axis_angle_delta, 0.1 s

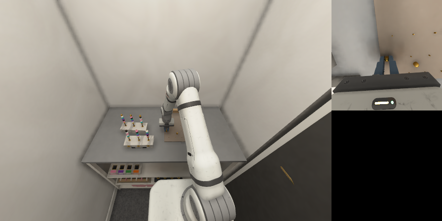R 553 126 878, 1 0 -100, 0 -100 0, 12. Base. Camera 6 148 1617, 72 -2 -69, -3 -100 0

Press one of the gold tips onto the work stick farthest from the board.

position: 0.0 0.0 0.6; gripper: 0.0
base: 0.0 0.0 0.0
